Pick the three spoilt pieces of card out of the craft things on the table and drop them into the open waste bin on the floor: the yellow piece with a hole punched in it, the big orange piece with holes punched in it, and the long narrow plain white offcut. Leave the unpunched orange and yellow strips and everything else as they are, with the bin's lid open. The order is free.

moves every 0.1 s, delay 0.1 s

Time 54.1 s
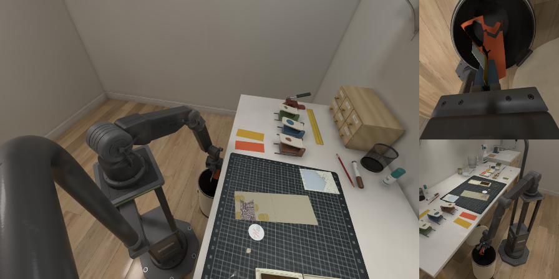C544 R509733416503600505597498475003

R500500500500499500540
R500500500500499500540
R500500500500500500500
hold
hold
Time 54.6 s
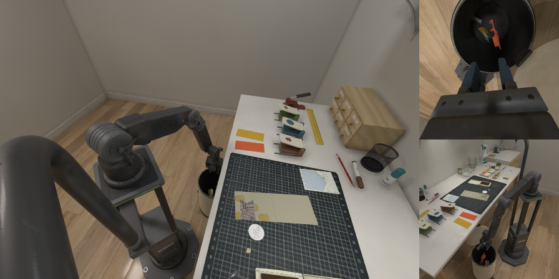C544 R509733416503600505597498475041

hold
hold
R498494499500500500540
R495483497500501500540
R491470496500501500536
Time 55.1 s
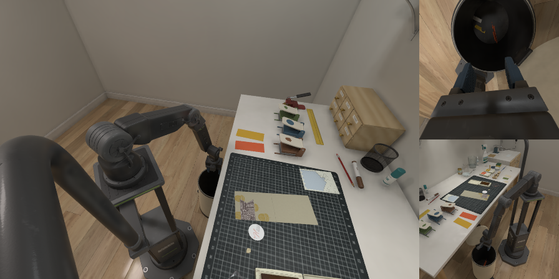C544 R509731415503600505597498475063

R487459493501501500500
R485452492
R485451491500502500500
R488456491500502500500
R491466493
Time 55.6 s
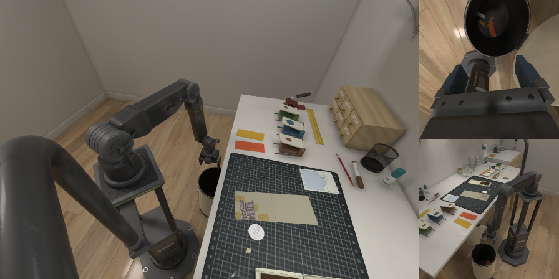C544 R502708411504600506596498473094

R494479496500501500500
R497491498
hold
hold
hold
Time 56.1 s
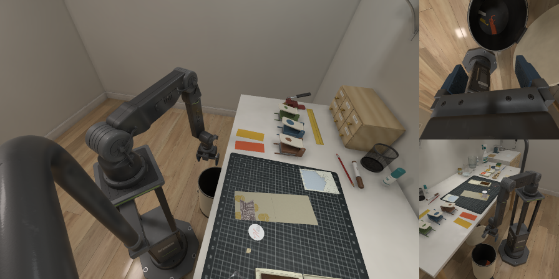C544 R500700410504600506596498472094

hold
hold
hold
hold
hold
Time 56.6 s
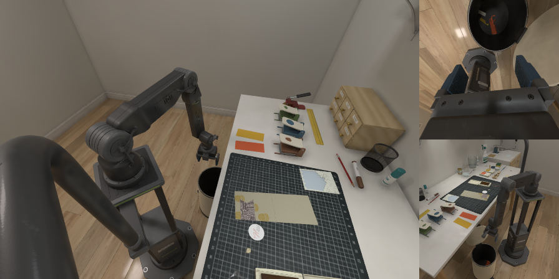C544 R500700410504600506596498472094

hold
hold
hold
hold
hold
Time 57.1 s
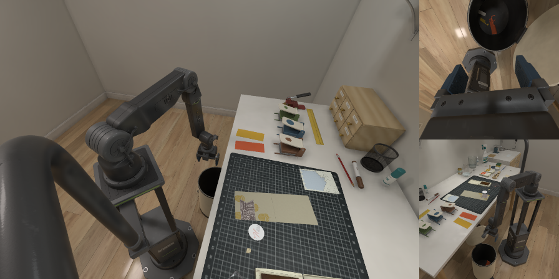C544 R500700410504600506596498472094

done
